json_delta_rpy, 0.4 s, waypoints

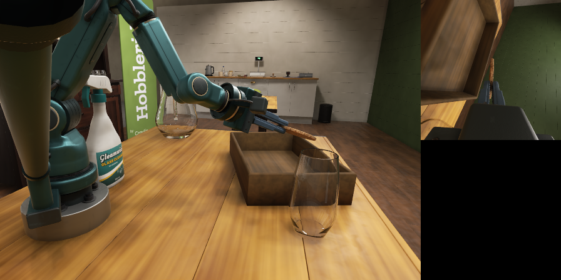R 423 -129 164, 93 -1 -38, 38 0 93, 5. Camera 9 -514 282, 50 82 -27, 86 -51 1

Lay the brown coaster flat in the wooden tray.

{"arm": {"position": {"x": 51.2, "y": 55.0, "z": -25.9}, "rotation": {"roll": 0.0, "pitch": 11.3, "yaw": 27.7}, "grip": 0.00}}
